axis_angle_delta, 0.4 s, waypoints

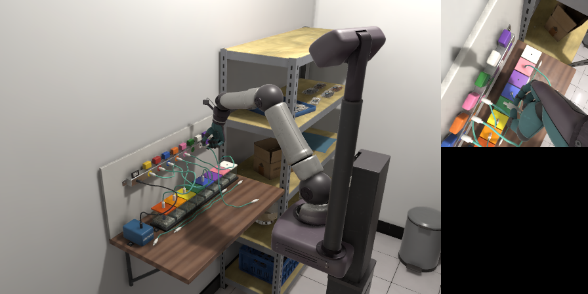R 651 -157 1115, 26 68 -68, 2 -71 -70, 0, tips 18 35 106, 19 55 108, 7 45 62, -10 43 56, -22 42 51. Base. Camera -328 1153 1854, 51 -76 -41, -83 -56 0

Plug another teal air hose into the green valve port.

position: 4.2 -2.4 -4.6; rotation: -0.41 -0.68 -0.61 0.3; thumb: 0.2 1.4 -0.8; index: 0.3 -1.4 -0.9; middle: 0.0 0.0 0.1; ring: 0.0 0.0 0.0; little: 0.0 0.0 0.0
base: 0.0 0.0 0.0
